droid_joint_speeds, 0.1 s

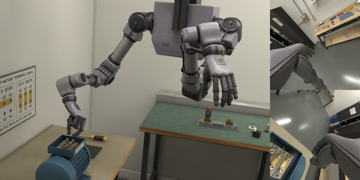R joints -1 30 104 59 -79 -93, 441 -347 290, 38 -11 -92, -3 99 -13, 13, tips 15 33 125, 22 61 125, 5 61 125, -11 40 66, -27 37 59. L joints 42 -13 102 -36 -110 20, 564 263 599, 0 0 -100, -80 -61 0, 96, tips 15 12 123, 26 -105 124, 5 -106 125, -16 -106 122, -40 -102 103. Torso joints 719. Base. Camera 1638 436 883, -89 -37 -26, -40 91 7

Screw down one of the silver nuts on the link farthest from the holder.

[0.42, -0.12, -0.67, 0.11, -0.70, -0.36, 0.86, 0.000, 0.000, 0.000, 0.000, 0.000, 0.000, 0.000, 0.000, 0.000, 0.000, 0.000, 0.000, 0.000, 0.000, 0.000, -0.01, -0.01, 0.01, 0.00, 0.00, 0.00, 0.00, 0.000, 0.000, 0.000, 0.000, 0.000, 0.000, 0.000, 0.000, 0.000, 0.000, 0.000, 0.000, 0.000, 0.000, 0.000, 0.000, 0.000, 0.000, 0.00]
